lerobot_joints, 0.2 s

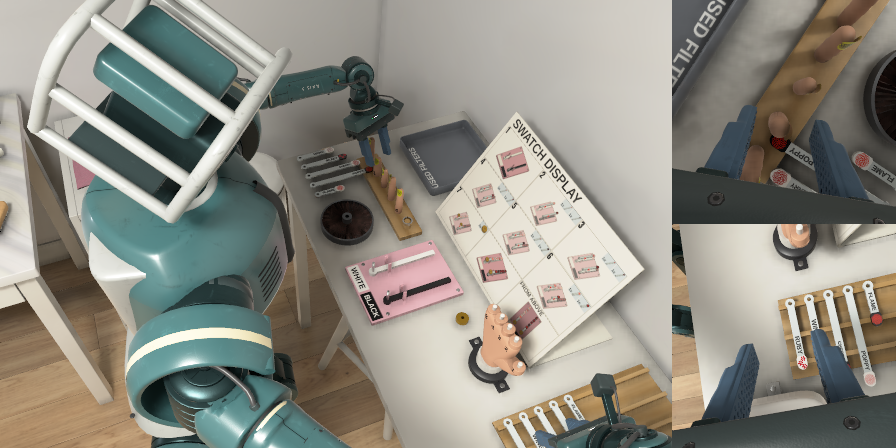R joints 86 46 -102 65 -52 74 -92, 535 -251 973, -12 52 -84, 98 22 0, 44. L joints -3 53 9 85 -108 82 -66, 399 480 861, 21 -29 -93, -83 -56 -1, 44. Torso joints 468. Base. Camera 147 -567 1930, 9 62 -78, 99 -14 0
{"right_j1.pos": 86.2, "right_j2.pos": 45.8, "right_j3.pos": -102.4, "right_j4.pos": 65.4, "right_j5.pos": -52.4, "right_j6.pos": 74.1, "right_j7.pos": -92.3, "right_grip.pos": 40, "left_j1.pos": -2.8, "left_j2.pos": 53.0, "left_j3.pos": 8.8, "left_j4.pos": 85.4, "left_j5.pos": -108.2, "left_j6.pos": 81.9, "left_j7.pos": -66.2, "left_grip.pos": 40, "t1.pos": 468.4, "forward.pos": 0.0, "left.pos": 0.0, "turn_left.pos": 0.0}

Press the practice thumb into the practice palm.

{"right_j1.pos": 86.2, "right_j2.pos": 45.8, "right_j3.pos": -102.4, "right_j4.pos": 65.4, "right_j5.pos": -52.4, "right_j6.pos": 74.0, "right_j7.pos": -92.3, "right_grip.pos": 40, "left_j1.pos": -2.2, "left_j2.pos": 51.7, "left_j3.pos": 7.0, "left_j4.pos": 83.2, "left_j5.pos": -109.2, "left_j6.pos": 79.7, "left_j7.pos": -67.7, "left_grip.pos": 40, "t1.pos": 468.4, "forward.pos": -0.1, "left.pos": 0.1, "turn_left.pos": 0.0}
